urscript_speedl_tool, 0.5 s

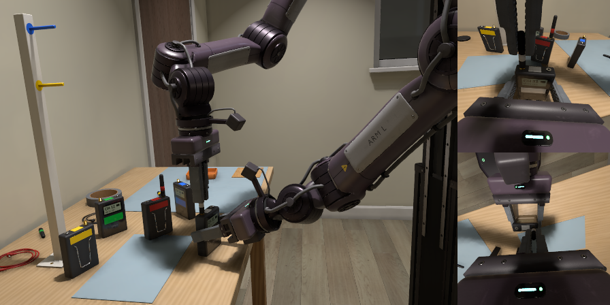R -68 239 713, 0 100 -1, -39 0 -92, 9. L -62 319 733, -84 36 41, 44 0 90, 64. Base. Camera 1145, -1 22 98, 100 6 0

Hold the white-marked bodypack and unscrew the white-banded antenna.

speedl(in_tool([0.001, 0.000, -0.001, 0.00, 0.00, -0.99]), a=5) # right
rq_move(255) # right
speedl(in_tool([0.000, 0.000, 0.000, 0.00, 0.00, 0.00]), a=5) # left
rq_move(129) # left
set_base([0.000, 0.000, 0.000])
